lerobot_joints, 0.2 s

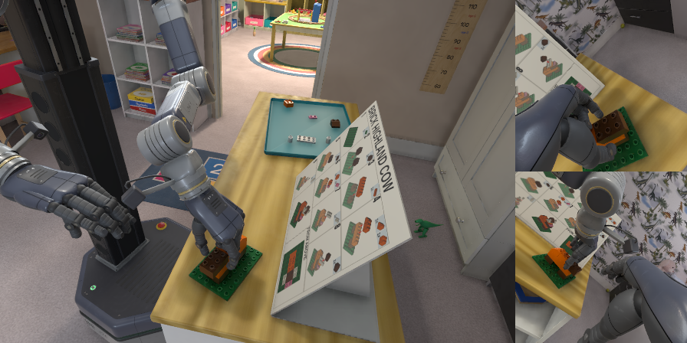R joints 107 87 -147 125 -76 -22 130, 345 -278 927, 43 8 -90, 85 30 44, 96, tips 15 -12 123, 21 106 124, 4 106 125, -13 107 122, -28 104 102. L joints -35 43 -31 54 -11 -72 63, 508 -176 842, 1 -3 -100, -100 2 -1, 27, tips 15 -18 124, 15 -76 125, 7 -43 71, -10 -41 62, -22 -40 56. Torso joints 628. Base. Camera 717 -455 1311, -35 71 -61, 88 48 6
{"right_j1.pos": 107.0, "right_j2.pos": 87.1, "right_j3.pos": -146.6, "right_j4.pos": 125.4, "right_j5.pos": -75.7, "right_j6.pos": -21.9, "right_j7.pos": 129.6, "right_grip.pos": 100, "right_thumb_x.pos": 15.0, "right_thumb_y.pos": -12.0, "right_thumb_z.pos": 123.1, "right_index_x.pos": 21.1, "right_index_y.pos": 105.7, "right_index_z.pos": 124.2, "right_middle_x.pos": 3.9, "right_middle_y.pos": 106.3, "right_middle_z.pos": 125.3, "right_ring_x.pos": -12.5, "right_ring_y.pos": 106.7, "right_ring_z.pos": 121.6, "right_little_x.pos": -28.2, "right_little_y.pos": 104.4, "right_little_z.pos": 102.2, "left_j1.pos": -34.6, "left_j2.pos": 43.2, "left_j3.pos": -31.0, "left_j4.pos": 53.6, "left_j5.pos": -11.2, "left_j6.pos": -71.8, "left_j7.pos": 63.0, "left_grip.pos": 28, "left_thumb_x.pos": 14.6, "left_thumb_y.pos": -17.5, "left_thumb_z.pos": 124.2, "left_index_x.pos": 14.8, "left_index_y.pos": -75.8, "left_index_z.pos": 125.0, "left_middle_x.pos": 6.6, "left_middle_y.pos": -43.5, "left_middle_z.pos": 70.6, "left_ring_x.pos": -9.7, "left_ring_y.pos": -40.5, "left_ring_z.pos": 61.8, "left_little_x.pos": -21.5, "left_little_y.pos": -39.8, "left_little_z.pos": 56.2, "t1.pos": 628.5, "forward.pos": 0.0, "left.pos": 0.0, "turn_left.pos": 0.0}

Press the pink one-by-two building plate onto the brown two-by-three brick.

{"right_j1.pos": 107.0, "right_j2.pos": 87.1, "right_j3.pos": -146.6, "right_j4.pos": 125.3, "right_j5.pos": -75.8, "right_j6.pos": -21.9, "right_j7.pos": 129.6, "right_grip.pos": 100, "right_thumb_x.pos": 14.9, "right_thumb_y.pos": -12.0, "right_thumb_z.pos": 123.1, "right_index_x.pos": 21.1, "right_index_y.pos": 105.6, "right_index_z.pos": 124.3, "right_middle_x.pos": 3.9, "right_middle_y.pos": 106.3, "right_middle_z.pos": 125.3, "right_ring_x.pos": -12.6, "right_ring_y.pos": 106.7, "right_ring_z.pos": 121.6, "right_little_x.pos": -28.2, "right_little_y.pos": 104.3, "right_little_z.pos": 102.2, "left_j1.pos": -34.7, "left_j2.pos": 43.5, "left_j3.pos": -30.9, "left_j4.pos": 53.3, "left_j5.pos": -11.1, "left_j6.pos": -71.7, "left_j7.pos": 63.0, "left_grip.pos": 29, "left_thumb_x.pos": 14.9, "left_thumb_y.pos": -17.7, "left_thumb_z.pos": 124.5, "left_index_x.pos": 14.8, "left_index_y.pos": -75.9, "left_index_z.pos": 125.0, "left_middle_x.pos": 6.6, "left_middle_y.pos": -43.2, "left_middle_z.pos": 73.7, "left_ring_x.pos": -9.7, "left_ring_y.pos": -40.5, "left_ring_z.pos": 63.7, "left_little_x.pos": -22.0, "left_little_y.pos": -40.4, "left_little_z.pos": 57.3, "t1.pos": 628.5, "forward.pos": 0.0, "left.pos": -0.1, "turn_left.pos": 0.0}
